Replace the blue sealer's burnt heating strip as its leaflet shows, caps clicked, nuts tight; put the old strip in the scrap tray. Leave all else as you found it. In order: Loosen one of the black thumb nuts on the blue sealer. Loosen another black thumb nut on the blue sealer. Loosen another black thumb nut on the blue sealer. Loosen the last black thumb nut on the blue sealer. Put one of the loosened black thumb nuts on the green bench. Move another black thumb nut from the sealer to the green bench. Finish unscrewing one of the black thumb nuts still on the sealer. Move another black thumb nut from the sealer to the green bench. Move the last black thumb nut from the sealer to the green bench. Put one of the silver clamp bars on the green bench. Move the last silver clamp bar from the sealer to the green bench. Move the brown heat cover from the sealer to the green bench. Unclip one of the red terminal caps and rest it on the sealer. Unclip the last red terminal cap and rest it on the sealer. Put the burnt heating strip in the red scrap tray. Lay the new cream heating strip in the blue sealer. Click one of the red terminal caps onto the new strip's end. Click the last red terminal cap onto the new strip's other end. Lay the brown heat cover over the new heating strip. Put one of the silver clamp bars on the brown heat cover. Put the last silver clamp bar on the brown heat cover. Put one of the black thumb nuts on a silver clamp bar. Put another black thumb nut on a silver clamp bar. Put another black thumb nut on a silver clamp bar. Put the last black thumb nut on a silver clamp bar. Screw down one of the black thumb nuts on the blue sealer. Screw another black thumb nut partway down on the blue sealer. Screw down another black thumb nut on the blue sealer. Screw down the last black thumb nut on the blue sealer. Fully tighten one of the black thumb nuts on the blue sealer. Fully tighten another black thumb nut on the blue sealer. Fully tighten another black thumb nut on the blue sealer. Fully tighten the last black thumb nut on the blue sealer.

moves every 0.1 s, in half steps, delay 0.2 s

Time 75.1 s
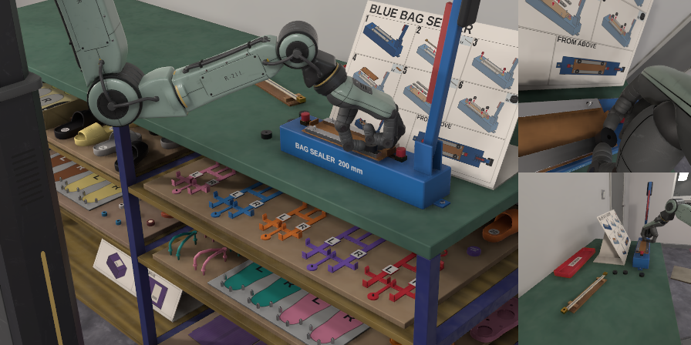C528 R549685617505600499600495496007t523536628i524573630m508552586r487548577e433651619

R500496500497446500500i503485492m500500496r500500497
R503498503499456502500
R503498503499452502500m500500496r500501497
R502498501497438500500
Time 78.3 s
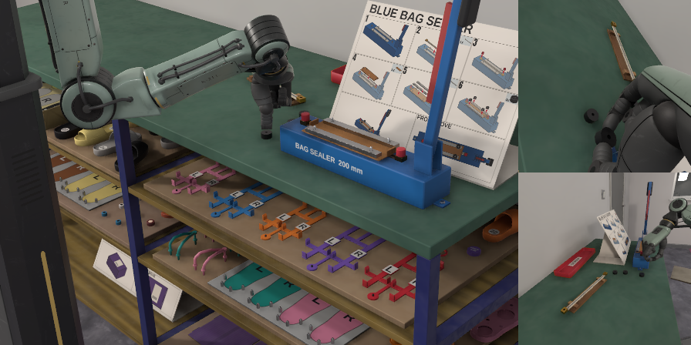C528 R498689661501600503508497600008t522537628i524573631m508554575r486552567e417652620

R484548513
R496530502
R500514500
R500506500
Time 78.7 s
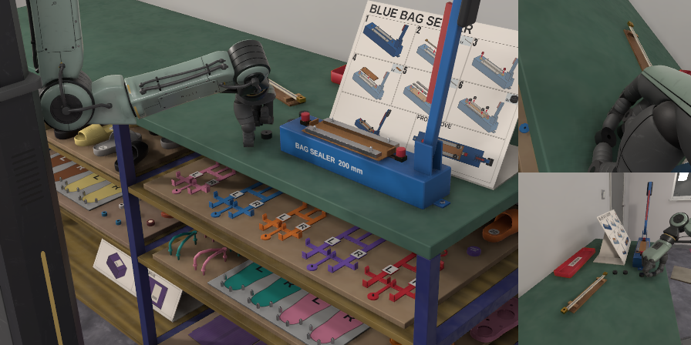C528 R490701668500600504508496600008t522537628i524573631m508554575r486552567e409652618

hold
hold
R500502500t501511495i502488494
Rt501504498i501496498
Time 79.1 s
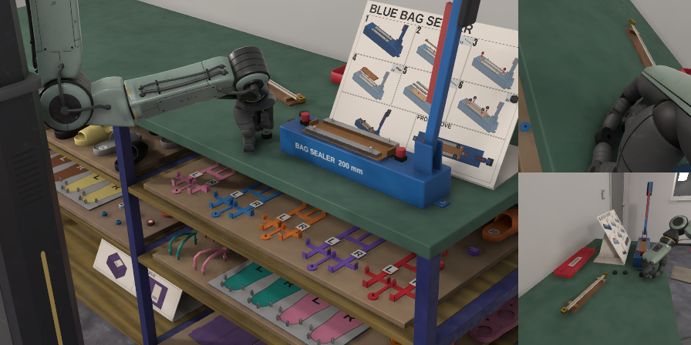C528 R490703668500600505508495600008t522537628i524573631m508554575r486552567e409652618

Rt500499500i500500501
Ri500501500
Rt500499500
Rt500499500i500501500
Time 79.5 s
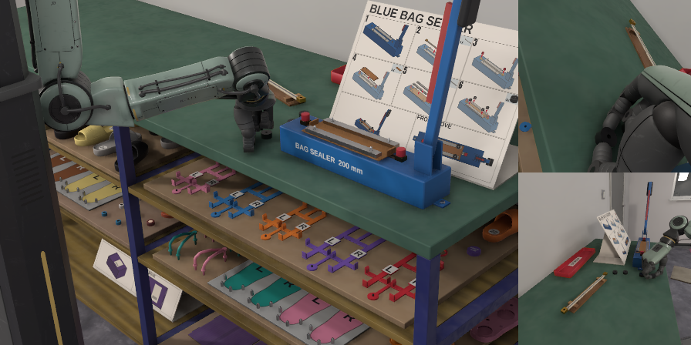C528 R490703668500600505508495600009t522536628i524574631m508554575r486552567e409652618

Rt500497500i500503500
R500498500t500492500i499509500m500499504r500498503
R500488500t500492500i499509499m500499507r500497507
R503476500t500501501i499500500m500499513r500497512
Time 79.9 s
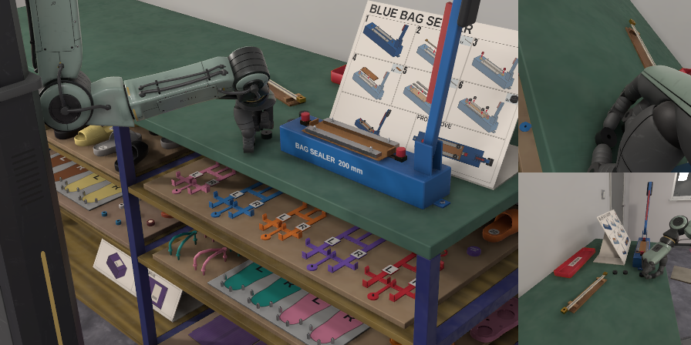C528 R490703668500600505508495600011t522534628i524576631m508554575r486552567e409652618

R511458493500506500500i500495500
R520444485499514502500t500505500i500495500
R540438470499522502500t500504500i500497500
R555440457499526502500i500499500
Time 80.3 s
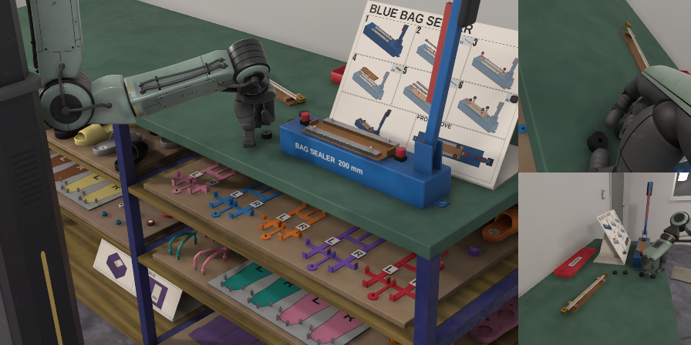C528 R491698667501600505510495599016t522531629i523580631m508552588r486548578e409652618

R564446449497528500500t500502500
R573454446497530500500t500499499i500498499
R575464443497530500500t500504497i501494497m500500498r500500498
R575470443497530500500t500500499i500499500m500500501r501500500
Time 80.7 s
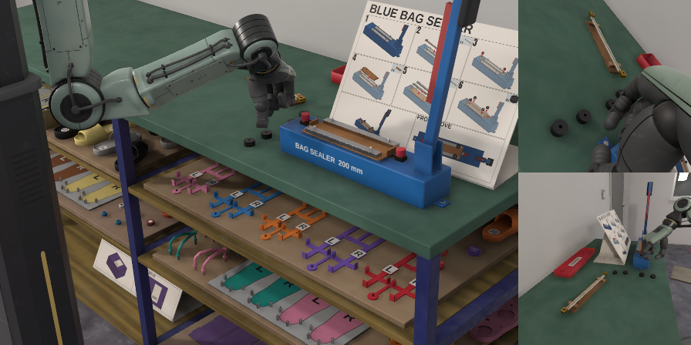C528 R500686660501600504526496596011t522535629i523577631m508552589r486549580e416652620

R576476441496530502500t500504499i500497499m500500499r500500499
R578484439496530502500t500499502i499503502m500500501r500500501
R578496439497532500500t500499501
R575510443497534500500
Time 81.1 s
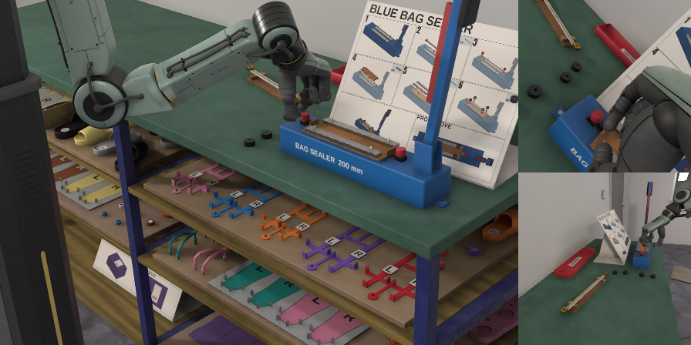C528 R519677645500600502550498586008t522536627i524574630m508552589r487548579e428652619

R557530456497528500500
R536546472497522497500
R517542488497512497500
R503530500
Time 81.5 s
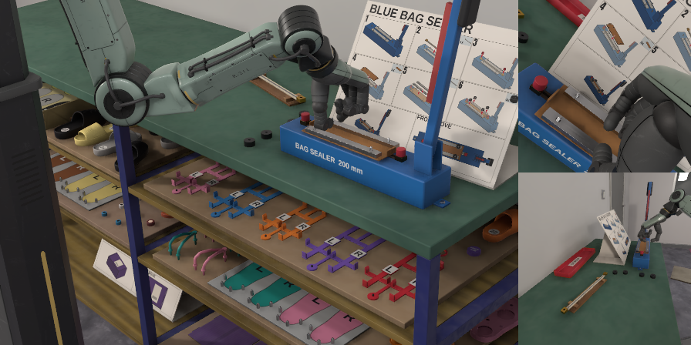C528 R534680633499600501569500572009t522536628i523576631m508552589r486549579e437650617

R499518502
R499510502
hold
hold
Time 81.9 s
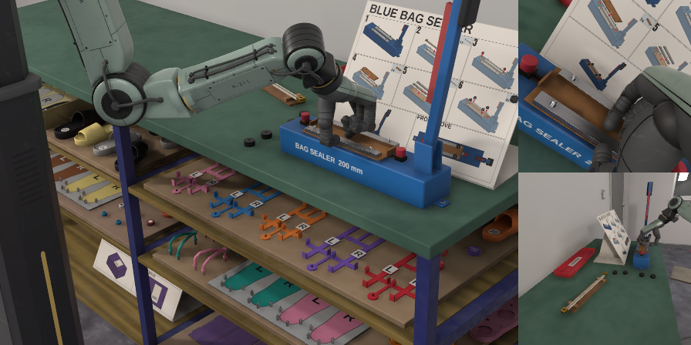C528 R537686631499600500573500568009t522536628i523576631m508552589r486549579e436650617

R500504500t500501500i500498499
R500506500t500505500i501495500
R500506500
Ri500496500
